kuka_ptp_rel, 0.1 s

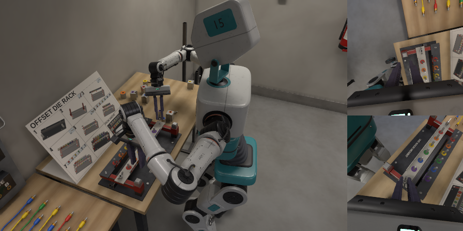R joints 84 45 -80 116 -72 75 -40, 358 -57 106, -16 46 -88, 95 33 0, 15. L joints 136 75 -113 122 -69 103 -57, 335 335 193, 0 0 -100, 97 -24 0, 30. Torso joints 310. Base. Camera 28 982 1004, 18 -75 -63, -97 -23 -1

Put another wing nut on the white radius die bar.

R: PTP_REL {A1 -0.36, A2 -0.32, A3 -0.30, A4 0.19, A5 -0.62, A6 -0.49, A7 0.35}
R: GRIP(0.4)
